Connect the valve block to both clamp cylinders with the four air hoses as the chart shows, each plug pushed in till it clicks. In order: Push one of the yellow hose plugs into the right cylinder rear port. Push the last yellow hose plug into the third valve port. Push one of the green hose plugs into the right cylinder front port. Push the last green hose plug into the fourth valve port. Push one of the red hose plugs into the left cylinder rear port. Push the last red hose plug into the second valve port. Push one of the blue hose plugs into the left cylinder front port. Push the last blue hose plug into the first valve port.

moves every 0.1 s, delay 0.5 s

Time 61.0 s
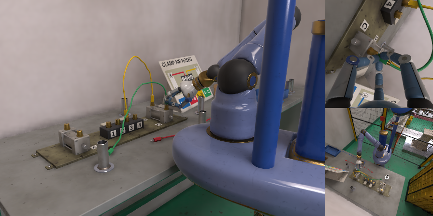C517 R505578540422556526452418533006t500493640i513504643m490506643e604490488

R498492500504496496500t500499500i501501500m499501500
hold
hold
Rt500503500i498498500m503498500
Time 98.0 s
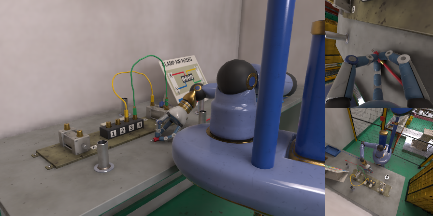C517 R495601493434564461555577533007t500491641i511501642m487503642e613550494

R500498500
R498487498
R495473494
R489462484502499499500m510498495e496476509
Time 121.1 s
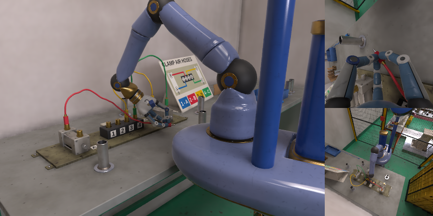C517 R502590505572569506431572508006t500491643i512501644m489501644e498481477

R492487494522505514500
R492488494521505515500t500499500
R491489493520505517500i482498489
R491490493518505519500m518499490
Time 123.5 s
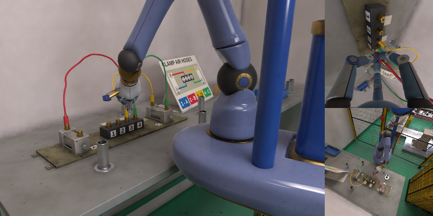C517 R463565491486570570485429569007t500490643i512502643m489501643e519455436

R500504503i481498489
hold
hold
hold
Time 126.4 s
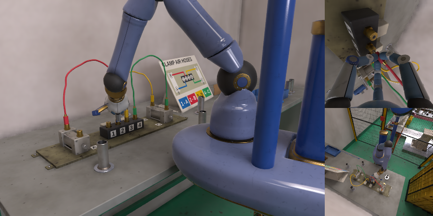C517 R453579505488566574485425564006t500490643i512503643m489502643e497468439

R499498502t500491504i496500498m504500497
R499491503500502501500t500482507i507506502m493507502
R499482504500503503500t500481506i511510503m489510503
R499481504499503504500i512511504m488511504
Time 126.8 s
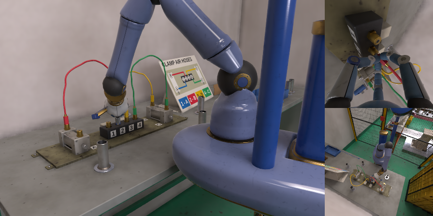C517 R452582504488565575484424564003t500495639i512504644m488504644e495470438

R500490502499502502500m492509502
Ri503502501m497503501
Rm501500500
Rt500505500i495497499m505497499
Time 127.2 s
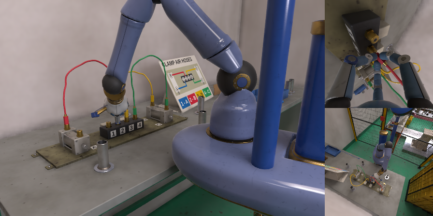C517 R452580505489565575486424564015t500483645i514505644m485504644e496470439

Rm505497499
Ri495497500m505497500
Rt500505500i496498500m504497500
Rt500499500i496498500m504497500
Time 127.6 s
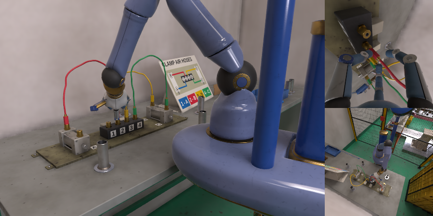C517 R452576506489566574489425565037t500475646i523514647m476514647e499467439

Rt500499500i496497500m505497500
Ri496497500
Ri496497500m504497500
Ri495498500m505497500
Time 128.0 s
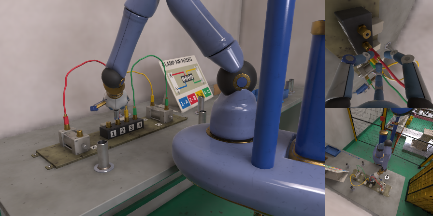C517 R452576505489566574489425565027t500479646i518511647m481511647e499467439

Ri495498500m505497500
Ri495498500m505497500
Ri495497500m500500499
R500502500t500504499i495497497m506497497
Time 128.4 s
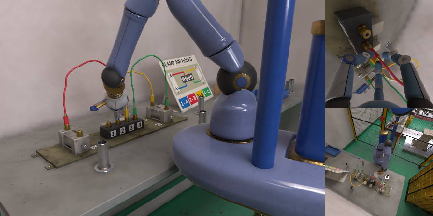C517 R452576505489566574489425565020t500479647i514508647m486508647e499467439

R500505500t500510496i488493492m513493492
R500507499t500512495i485491490m517490490
R500509498t500512495i484490489m518489489
R500512499t500512494i482488487m520488487
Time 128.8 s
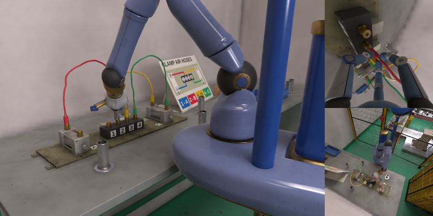C517 R452576506489566575489425565014t500479647i510506647m489506648e499467439

R500514499t500512494i480487486m521486486
R500512499
hold
R500509500
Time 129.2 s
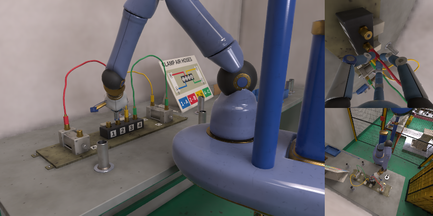C517 R452577505488565575490424565010t500483645i508506647m490507647e498467439

Rt500507497
hold
hold
R499504502
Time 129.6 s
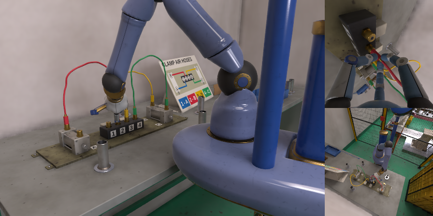C517 R452579504488565575490424564009t500489642i509510647m491510647e497469438

R499499504t500506497i480484486m521484486
R499497504t500502499i487489491m513488491
R500495501t500494501i502498497m498498497
R502489491t500488503i513506500m488505500
R505480480499501501500t500488502i515508500m486508500
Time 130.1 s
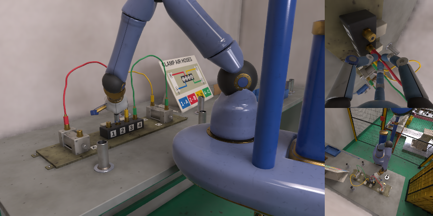C517 R452579504488565575490424564009t500489643i509510647m491511647e497469438

R514471471493503503500m487508501
R523468471485506505500t500497501i506504501m494504501
R532473480480509506500
R539481492477510506500t500501500
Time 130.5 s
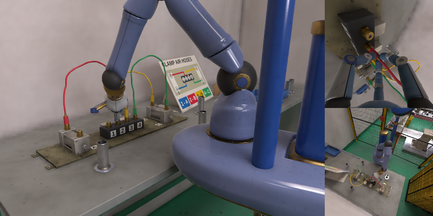C517 R452577505489566574489425565011t500483645i510506645m489506646e498468439

R542489502476510507500i499500500m501499500
R542494508476510508500
R540498512476511507500
R539500515475511507500
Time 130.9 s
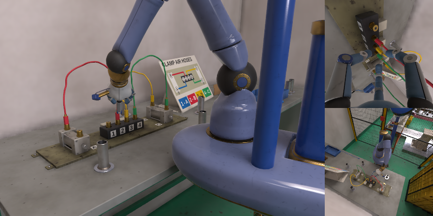C517 R459566493488575565497434575038t500473647i523513646m476514647e513458438

R538501517475511508500
R537502518476510508500
R536503518475510508500
R536504518475510508500
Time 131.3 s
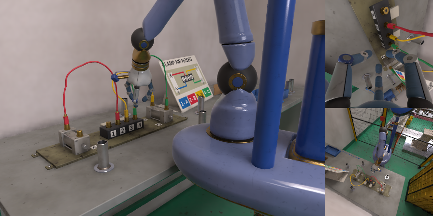C517 R477562493487592538515464592037t500474647i523514647m477513647e536450442

R536505519476510508500
R537505519476510508500
R538506519476510508500
R539506519476510508500
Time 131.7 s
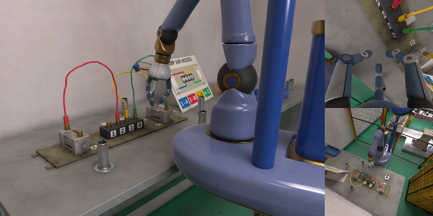C517 R493564498480598506531501595037t500474647i523514647m477513647e544449445

R541507520477509507500
R544508521477509507500
R547509522478509506500
R550509523480508506500
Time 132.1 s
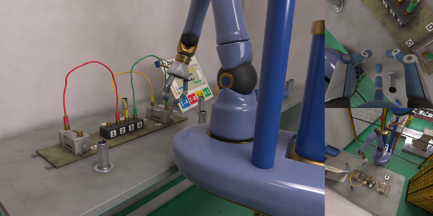C517 R508565504466591476542538582037t500474647i523514647m477513647e538452458

R554508524488504504500
R556507524495501501500
R557507524
R557508525
